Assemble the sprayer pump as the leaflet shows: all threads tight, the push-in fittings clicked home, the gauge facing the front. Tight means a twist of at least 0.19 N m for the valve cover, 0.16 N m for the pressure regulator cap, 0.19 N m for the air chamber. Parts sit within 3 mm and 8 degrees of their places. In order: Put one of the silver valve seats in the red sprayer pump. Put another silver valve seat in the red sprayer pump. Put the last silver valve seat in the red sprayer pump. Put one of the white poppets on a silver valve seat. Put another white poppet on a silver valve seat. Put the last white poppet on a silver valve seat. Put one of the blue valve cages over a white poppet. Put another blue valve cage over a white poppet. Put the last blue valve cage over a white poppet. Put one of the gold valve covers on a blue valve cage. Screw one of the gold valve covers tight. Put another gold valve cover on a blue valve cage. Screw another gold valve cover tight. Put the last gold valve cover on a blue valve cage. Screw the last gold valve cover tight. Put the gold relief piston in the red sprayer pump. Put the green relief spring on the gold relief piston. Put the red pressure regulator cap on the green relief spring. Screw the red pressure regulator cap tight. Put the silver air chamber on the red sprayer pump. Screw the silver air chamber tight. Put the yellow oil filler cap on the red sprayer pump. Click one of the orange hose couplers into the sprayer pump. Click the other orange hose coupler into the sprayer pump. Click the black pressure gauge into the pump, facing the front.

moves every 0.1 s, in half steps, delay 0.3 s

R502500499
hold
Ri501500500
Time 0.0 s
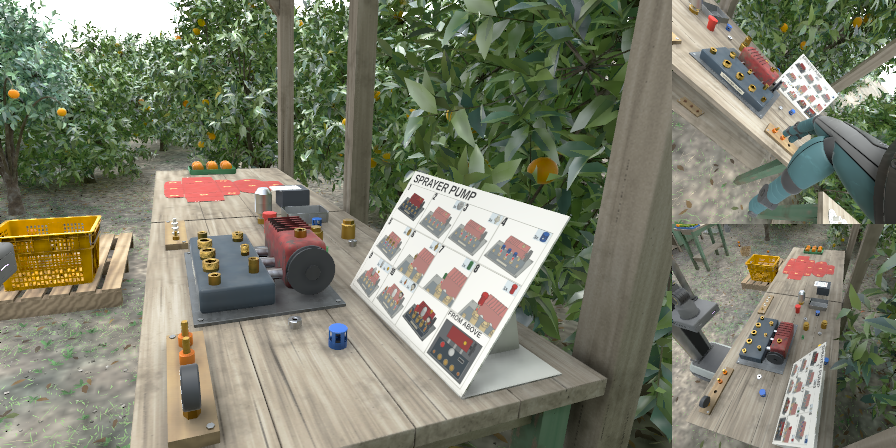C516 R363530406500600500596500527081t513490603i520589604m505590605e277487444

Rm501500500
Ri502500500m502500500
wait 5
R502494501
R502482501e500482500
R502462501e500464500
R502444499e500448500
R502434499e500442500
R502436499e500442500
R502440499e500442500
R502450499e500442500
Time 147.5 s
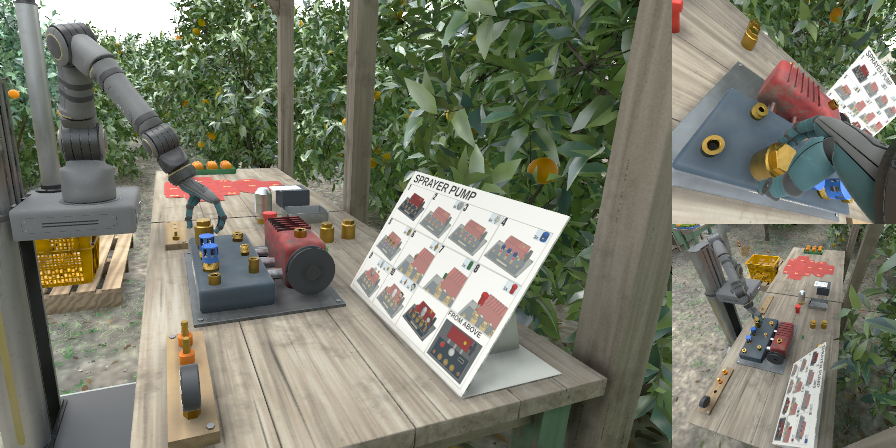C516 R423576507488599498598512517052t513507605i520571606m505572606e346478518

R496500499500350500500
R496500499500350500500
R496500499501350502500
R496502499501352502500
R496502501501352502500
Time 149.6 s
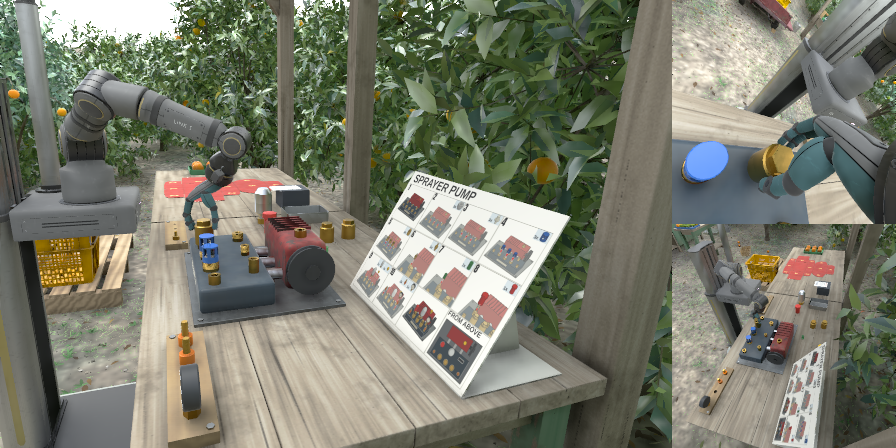C516 R423576506510599497405510529045t513510605i520568606m505567606e370503507

Rt500499500i500494500m500499500
Rt500506499i500497499m500496498
Rt501517497i499492498m500492497
Rt502527493i499488497m500487495
R501500502500522500500t502528493i499487497m500487496
R501502502500552500500t502528493i499486497m500485496e490508486
R501502502500588500500
R503500503500614500500t503528493i498486497
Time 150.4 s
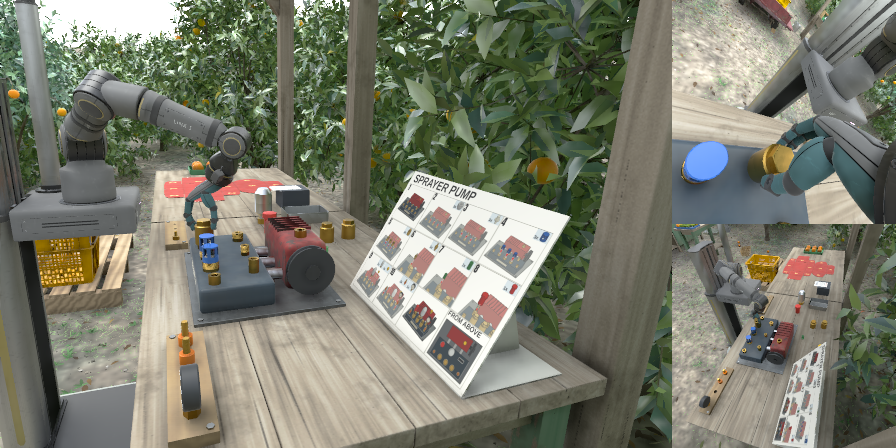C516 R423576506510599497405510529037t513513604i520563605m505563605e370503507

R503500503500628500500t504528492
R505500503500636500500
R504500501500638500500
R504500501500640500500e429456491
R504500499500640500500
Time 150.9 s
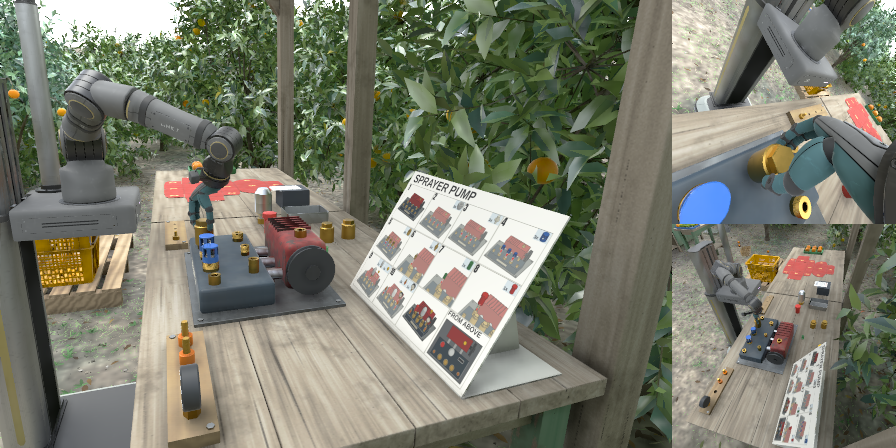C516 R423576507506599491442511581036t512513605i521562605m506562605e364502503

R504500499500640500500
R504500499500642500500
R504500499500642500500
R501500498500640500500
R501500498500640500500
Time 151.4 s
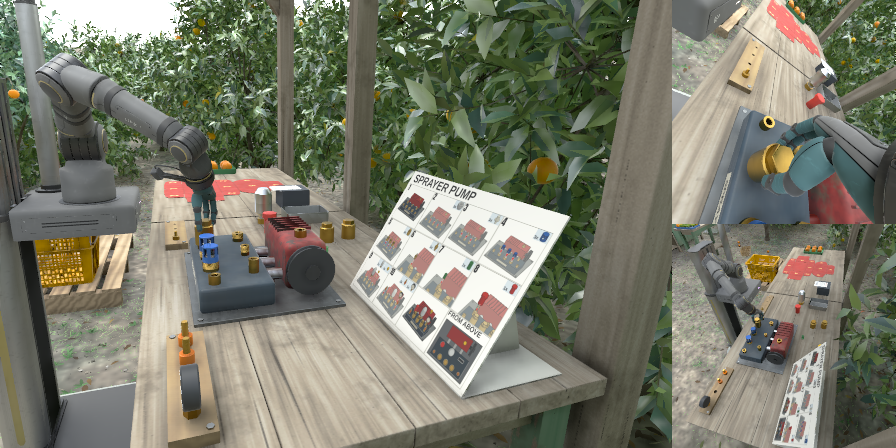C516 R424576507496599490533511594036t512513604i520562605m506562605e351491504

R501500498500640500500t505528492
R499502498498640501500
R499502496498626501500
R499500496499606498500t509528493m498485495
R501498496499574496500
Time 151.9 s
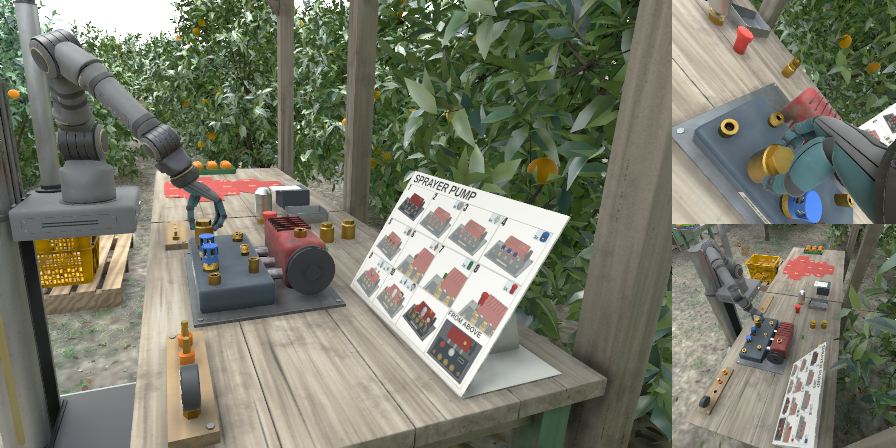C516 R424576507489599498596512526036t510513604i521561605m506562605e347478520

R500498494499544498500t513528492m498483494
hold
hold
Rt515528492i497490497m497482494
hold
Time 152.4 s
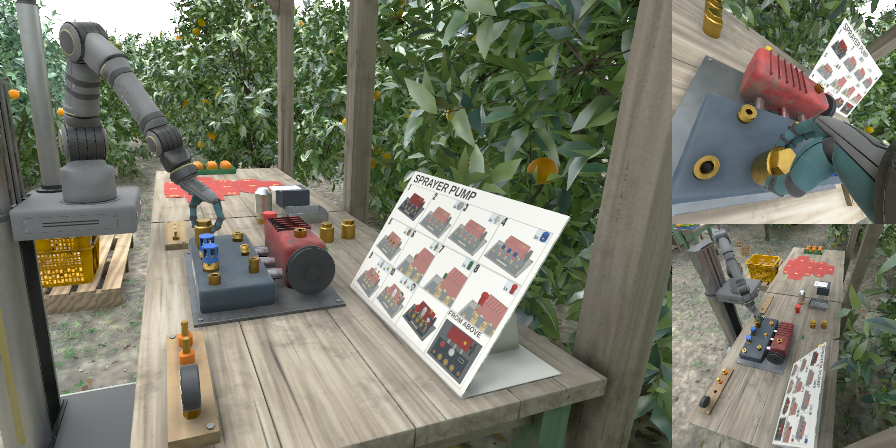C516 R424576507490599504595511470035t507514604i521559605m507564605e351473533

Rt514526494i497491498m497484495
R498500494t507512498i498496499m499492498
R500500500500500500500t500499500i500501500m501500500
Ri500501500m501501500
Rt500499500i500502500m500502500
R501500502t500499500i500502500m500502500
Rt500497500i500503500m500503500
